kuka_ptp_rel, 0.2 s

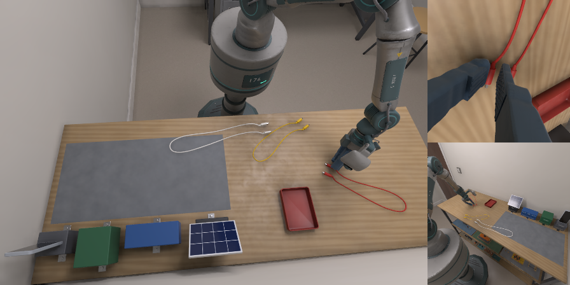R joints -20 52 95 -51 31 -162, 656 121 29, 31 -31 -90, 64 -63 44, 14. Torso joints 253. Base. Camera 741 -453 852, -37 17 -91, 33 94 4

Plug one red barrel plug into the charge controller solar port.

PTP_REL {A1 0.00, A2 0.32, A3 -0.27, A4 -0.06, A5 -0.03, A6 0.07}
